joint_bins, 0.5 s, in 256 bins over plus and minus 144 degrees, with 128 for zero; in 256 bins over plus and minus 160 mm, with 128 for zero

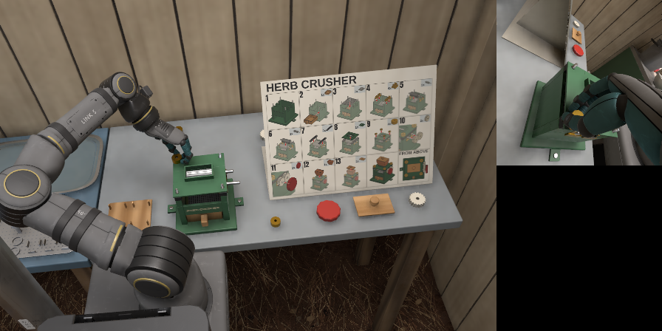R joints 104 -67 88 106 30 84 91, 402 -4 138, 1 -1 -100, -44 -90 1, 7, tips 20 31 103, 19 48 103, 4 54 104. Torso joints 531. Base. Camera -371 -164 956, 66 0 -75, -6 -100 -5

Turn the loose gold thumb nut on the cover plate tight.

110 138 120 143 122 103 100 111 127 120 128 127 138 129 128 137 129 128 128 128 128
